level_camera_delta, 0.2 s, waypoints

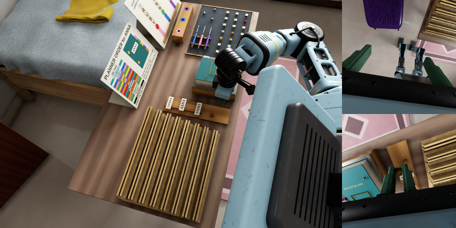R 114 897 494, 0 100 -1, -37 -1 -93, 15. L -35 648 -67, 0 100 0, 28 0 96, 110. Base. Camera 1036, -8 89 44, 100 9 0

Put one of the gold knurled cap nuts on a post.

R504483538500492500485 L500500500 B500500500
